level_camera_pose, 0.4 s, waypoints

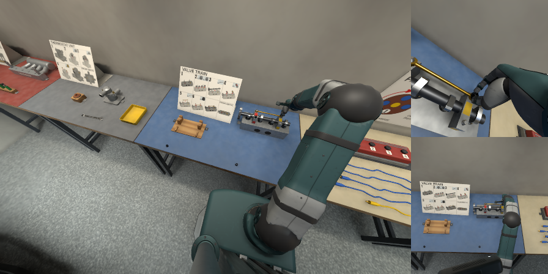R 477 635 581, 0 100 0, 46 0 89, 1, tips 12 35 124, 18 57 125, 6 44 71. Base. Camera 780, 0 84 54, 100 0 0
R619659395500600500546500589001t500500500i500500500m500500500 B500500500

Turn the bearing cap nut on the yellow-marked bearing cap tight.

R619659395500600500546500589006t505496500i497506500m500500499
